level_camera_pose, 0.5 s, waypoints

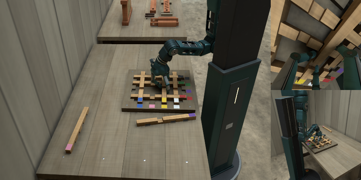R 116 867 1199, 12 99 0, 99 -12 -8, 63, tips 0 -8 149, 49 28 155, -47 27 156. Base. Camera 890, -2 60 80, 100 4 0
R529717550512599500599488492063t500500500i500500500m500500500 B500500500

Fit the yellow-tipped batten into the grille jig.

R529718550514599499599486492084t500495500i513507499m487508499
